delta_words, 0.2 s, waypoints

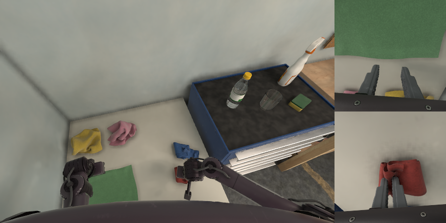R 100 806 189, 2 99 14, -99 0 13, 7. L -327 760 192, -9 98 19, -97 -4 -26, 38. Base. Head 0 54. Camera 1644, 0 81 58, 100 0 0

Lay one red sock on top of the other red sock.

R right 7 down 1 near 1 open 16 L right 0 tipaway 0 B500500500
